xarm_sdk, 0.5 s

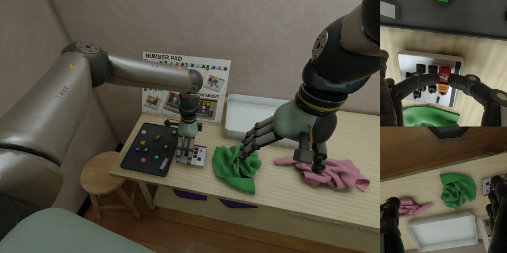R 396 -76 1129, 0 0 -100, 0 100 0, 126, tips 0 -75 145, 23 74 147, 0 74 147, -23 74 147. L 555 201 832, -12 -2 -99, 98 15 -12, 10, tips 0 15 129, 23 -83 143, 0 -13 131, -23 -82 143. Base. Camera 129 29 1457, 63 24 -74, 35 -93 0
right.set_servo_cartesian([396.5, -75.9, 1129.3, -179.9, -0.1, -180.0])
right.set_gripper_position(850)
right.move_thumb(0.0, -75.3, 145.1)
right.move_index(23.0, 73.6, 146.7)
right.move_middle(0.0, 73.6, 146.7)
right.move_ring(-23.0, 73.6, 146.7)
left.set_servo_cartesian([555.1, 200.6, 832.0, -172.8, 0.0, 99.0])
left.set_gripper_position(67)
left.move_thumb(0.0, 15.0, 129.0)
left.move_index(23.0, -82.6, 143.1)
left.move_middle(0.0, -12.6, 130.5)
left.move_ring(-23.0, -82.5, 143.2)
base.move(0.0, 0.0, 0.0)

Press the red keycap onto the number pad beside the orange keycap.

right.set_servo_cartesian([396.4, -75.9, 1129.6, -179.9, -0.1, -180.0])
left.set_servo_cartesian([555.2, 201.5, 832.0, -172.9, 0.0, 99.0])
left.set_gripper_position(95)
left.move_thumb(0.0, 17.2, 129.0)
left.move_index(23.0, -82.5, 143.2)
left.move_middle(0.0, -15.0, 130.4)
left.move_ring(-23.0, -82.9, 142.8)
base.move(0.1, 0.0, 0.0)
